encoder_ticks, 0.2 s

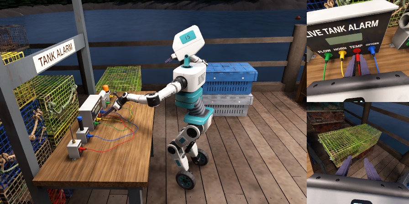R joints 42 77 -5 131 61 -94 -131, 478 -415 269, 79 -21 -58, -25 -97 0, 50. L joints 77 87 -88 104 -141 49 68, 550 580 54, 69 37 -62, 48 -88 0, 15. Torso joints 295. Base. Camera -648 1702 912, 48 -76 -43, -85 -52 -4
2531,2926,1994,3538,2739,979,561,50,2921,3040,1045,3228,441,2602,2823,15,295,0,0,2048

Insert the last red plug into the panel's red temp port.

2531,2927,1994,3538,2739,979,561,50,2920,3039,1045,3226,440,2600,2823,0,295,0,0,2048
